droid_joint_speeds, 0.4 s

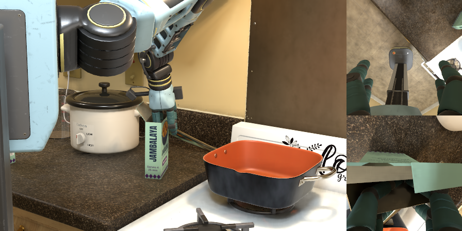R joints -54 134 19 87 -80 42 -135, 560 -439 119, 28 -20 -94, 91 -24 32, 3, tips 18 -10 131, 19 10 131, -19 9 131, -19 -9 131. L joints 134 1 -104 74 -44 93 -22, 407 -59 407, 0 0 -100, 0 -100 0, 112, tips 19 66 131, 19 -66 131, -19 -66 131, -19 66 131. Torso joints 832. Camera -814 -165 496, 95 -20 -24, -20 -98 2

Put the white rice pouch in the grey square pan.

[0.00, 0.03, -0.02, -0.01, 0.02, 0.02, 0.20, 0.96, 0.000, 0.000, 0.000, 0.000, 0.000, 0.000, 0.000, 0.000, 0.000, 0.000, 0.000, 0.000, 0.00, 0.00, 0.00, 0.00, 0.00, 0.00, 0.00, 0.00, 0.000, 0.000, 0.000, 0.000, 0.000, 0.000, 0.000, 0.000, 0.000, 0.000, 0.000, 0.000, 0.000]
